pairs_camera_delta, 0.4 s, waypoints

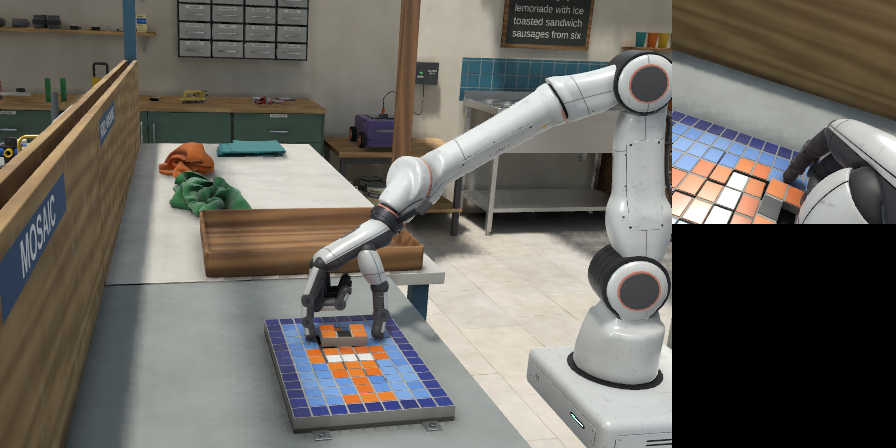R 13 178 1230, 0 100 -7, -99 -1 -14, 63, tips 23 9 177, 22 124 178, 9 62 106, -14 57 94, -31 56 85. Base. Camera 549, 4 -96 -27

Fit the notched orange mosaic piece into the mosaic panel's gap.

position x=+1 y=-5 z=-2 rotation rx=+0.0 ry=-0.2 rz=+0.5 grip=+1 thumb thumb_x=-1 thumb_y=+0 thumb_z=+0 index index_x=+0 index_y=+1 index_z=+0 middle middle_x=+0 middle_y=+0 middle_z=+0 ring ring_x=+0 ring_y=+0 ring_z=+0 little little_x=+1 little_y=+0 little_z=+0
